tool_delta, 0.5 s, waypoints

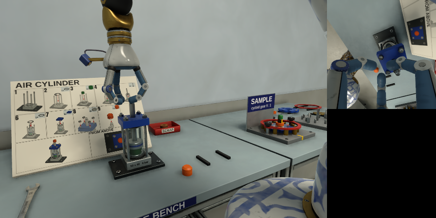R -107 77 482, -1 100 0, 45 0 89, 22, tips 0 -19 132, 16 9 132, -16 9 132. Base. Camera 1126, -1 20 98, 100 4 0

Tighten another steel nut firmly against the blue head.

R519514487500500459501t500500500i500500500m500500500 B500500500
